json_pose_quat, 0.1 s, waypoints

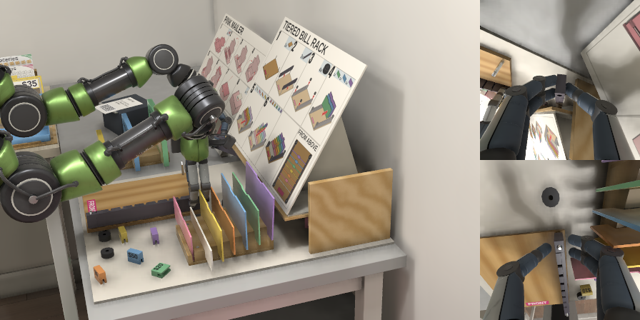R 605 -74 46, -5 -3 -100, -3 -100 3, 25, tips 0 -22 145, 12 20 146, -12 21 146. L 719 165 62, 15 -59 -80, 92 38 -10, 7, tips 0 13 144, 12 -11 146, -12 -11 146. Base. Camera 352 -1324 691, 25 88 -41, 95 -29 -5
{"right": {"position": [0.605, -0.074, 0.046], "rotation": [0.016, 0.999, -0.013, -0.026], "gripper": 0.025, "thumb": [0.000, -0.022, 0.145], "index": [0.012, 0.020, 0.146], "middle": [-0.012, 0.021, 0.146]}, "left": {"position": [0.719, 0.165, 0.062], "rotation": [0.236, 0.514, 0.796, -0.216], "gripper": 0.007, "thumb": [0.000, 0.013, 0.144], "index": [0.012, -0.011, 0.146], "middle": [-0.012, -0.011, 0.146]}, "base": [0.000, 0.000, 0.000]}

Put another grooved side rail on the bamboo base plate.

{"right": {"position": [0.605, -0.074, 0.066], "index": [0.012, 0.021, 0.146]}, "left": {"position": [0.719, 0.164, 0.062], "rotation": [0.238, 0.520, 0.791, -0.218], "gripper": 0.000, "thumb": [0.000, -0.020, 0.124], "index": [0.012, 0.015, 0.133], "middle": [-0.012, 0.019, 0.128]}}
